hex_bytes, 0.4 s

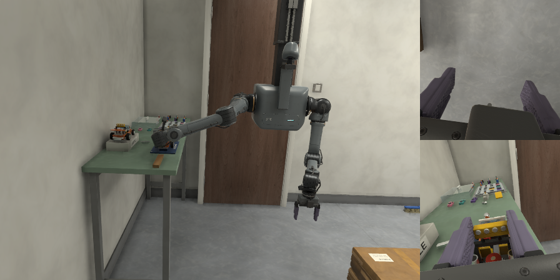R -242 355 1576, -2 0 100, 100 0 2, 45. L 543 742 1343, 0 100 0, -100 0 4, 94. Base. Camera 1325, 1 25 97, 100 -5 0

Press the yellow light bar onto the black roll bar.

7CA7EC7FF8008008009F3800800800800800800000800800800
